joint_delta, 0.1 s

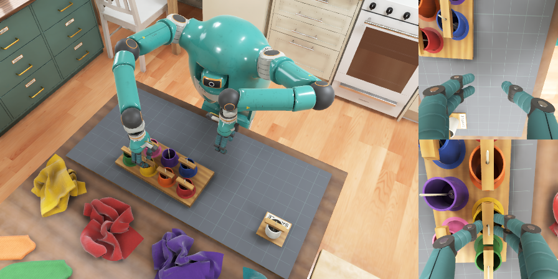R joints 125 32 -106 59 124 -73 44, 605 -24 89, 1 9 -100, 100 2 1, 14, tips 0 -16 145, 12 15 147, -12 14 147. L joints 122 82 -85 116 111 -90 59, 427 233 172, 0 1 -100, -100 1 0, 45, tips 0 31 146, 12 -31 147, -12 -30 147. Torso joints 433. Base. Camera 1129 570 1207, -52 -31 -79, -51 86 1

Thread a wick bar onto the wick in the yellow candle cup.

R508469488472489472507487t500502499i500498499m500498499 L500499500500500500501499t500500500i500500500m500500500 B500500500
